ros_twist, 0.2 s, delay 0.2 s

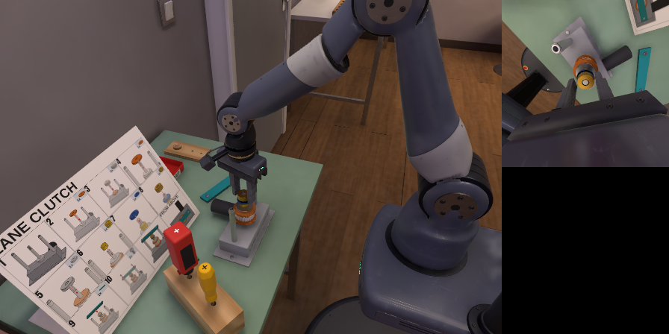R 476 33 947, -1 0 -100, 97 -26 -1, 37. Base. Camera 204 578 1533, 32 -70 -64, -92 -40 -3

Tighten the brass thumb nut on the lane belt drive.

twist: {linear: {x: 0.001, y: -0.002, z: 0.004}, angular: {x: 0.05, y: 0.03, z: 1.13}}
gripper: {position: 0.000}
cmd_vel: {linear: {x: 0.000, y: 0.000}, angular: {z: 0.00}}
